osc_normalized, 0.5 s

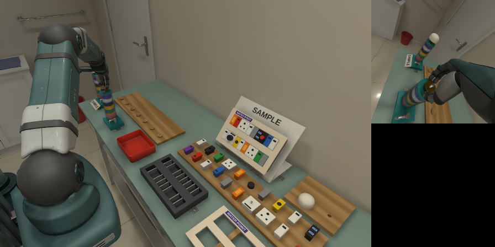R 416 642 211, -3 5 -100, 57 82 2, 34, tips 16 23 123, 23 72 125, 6 73 124. Base. Camera 71 -412 718, 52 63 -58, 76 -65 -1

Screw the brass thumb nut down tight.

[-0.008, 0.000, 0.003, -0.159, -0.317, 0.472, 0.12, -0.002, -0.053, 0.011, 0.001, 0.014, 0.000, 0.000, 0.006, 0.004, 0.000, 0.000, 0.000]
